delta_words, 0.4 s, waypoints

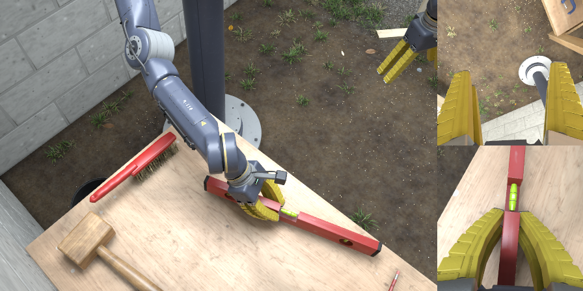R 116 943 382, 54 81 -23, -39 -1 -92, 20. L 447 748 661, 0 100 0, -95 0 -31, 110. Camera 977, -2 85 52, 100 2 0

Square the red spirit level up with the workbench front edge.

R left 1 up 8 near 1 tipaway 0 close 18 L right 0
